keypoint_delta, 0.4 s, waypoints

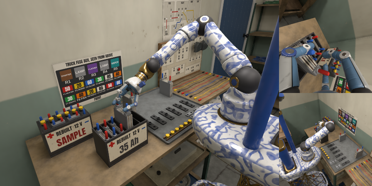R -114 389 685, -65 50 -57, -75 -48 45, 51, tips 0 -42 146, -1 0 135, -49 28 145. Base. Camera 666, -2 45 90, 100 4 0

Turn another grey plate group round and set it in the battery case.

R502570501488496509511510494t500524494i500500500m530477496 B500500500
